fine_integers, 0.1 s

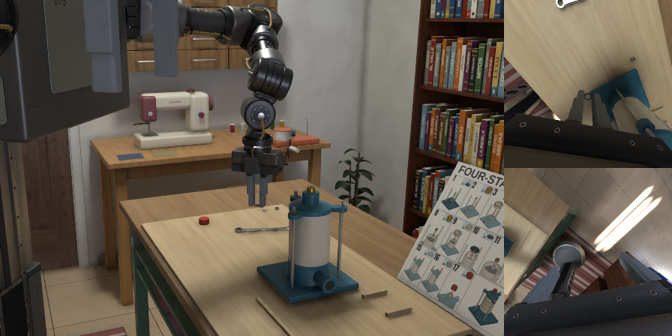R 425 -434 537, 0 0 -100, 0 -100 0, 110. L 362 338 166, 0 0 -100, 99 -11 0, 15. Base. Camera 622 -879 579, -21 94 -26, 98 22 0
42511,-43432,53658,-31416,3,-5,11000,36207,33808,16592,23433,20891,4,1529,0,0,0

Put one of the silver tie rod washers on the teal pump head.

42518,-43450,53652,-31408,2,-17,11000,40106,32689,20442,22393,21983,5,1388,-14,7,1
